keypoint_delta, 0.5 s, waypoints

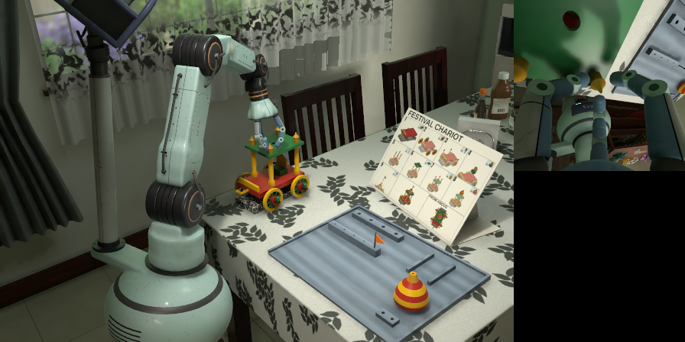R -6 733 1557, 16 96 -23, 48 -27 -83, 31, tips 0 -23 146, 20 12 147, -20 12 147. Base. Camera 961, -3 47 88, 100 6 0

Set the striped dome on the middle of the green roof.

R500469500502499496498501503t500499500i500500500m501500500
